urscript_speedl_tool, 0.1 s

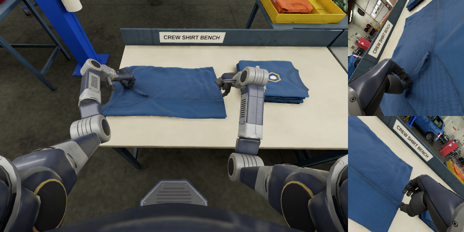R 240 578 469, -1 100 0, -9 0 100, 25, tips 15 26 124, 21 67 125, 4 67 125, -12 67 122, -28 69 109. L -246 648 559, 0 99 12, -80 7 -60, 0, tips 12 -45 123, 21 -48 125, 5 -56 128, -13 -53 122, -29 -55 110. Base. Head 0 60. Camera 685, 0 87 49, 100 0 0

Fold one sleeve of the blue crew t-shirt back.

speedl(in_tool([0.000, 0.000, 0.000, 0.00, 0.00, 0.00]), a=5) # right
rq_move(188) # right
set_thumb([0.000, 0.000, 0.000]) # right
set_index([0.000, 0.000, 0.000]) # right
set_middle([0.000, 0.000, 0.000]) # right
set_ring([0.000, 0.000, 0.000]) # right
set_little([0.000, 0.000, 0.000]) # right
speedl(in_tool([0.000, 0.000, 0.000, 0.00, 0.00, 0.00]), a=5) # left
rq_move(178) # left
set_thumb([0.003, 0.065, 0.004]) # left
set_index([-0.001, -0.033, 0.002]) # left
set_middle([0.000, -0.040, -0.001]) # left
set_ring([0.000, 0.000, 0.000]) # left
set_little([0.004, -0.011, -0.005]) # left
set_base([0.000, 0.000, 0.00])
set_head([0.00, 0.00])
